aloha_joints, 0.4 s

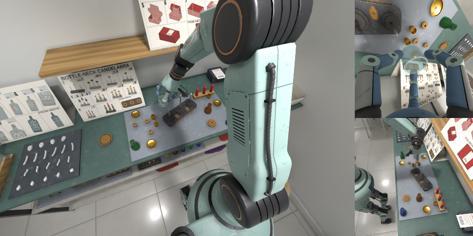R joints 2 26 103 35 52 -114, 492 97 220, 2 45 -90, 1 90 45, 48, tips 0 -32 146, 27 16 146, -28 15 146. Torso joints 306. Base. Head -20 57. Camera 36 186 746, 51 -19 -84, -35 -94 0
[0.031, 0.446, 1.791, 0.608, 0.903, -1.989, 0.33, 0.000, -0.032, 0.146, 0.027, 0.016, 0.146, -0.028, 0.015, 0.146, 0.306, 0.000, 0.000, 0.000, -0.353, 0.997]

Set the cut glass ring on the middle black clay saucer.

[0.199, 0.430, 1.732, 0.583, 0.983, -1.959, 0.23, 0.000, -0.023, 0.143, 0.013, 0.009, 0.141, -0.014, 0.008, 0.142, 0.306, 0.000, 0.000, 0.000, -0.353, 0.996]
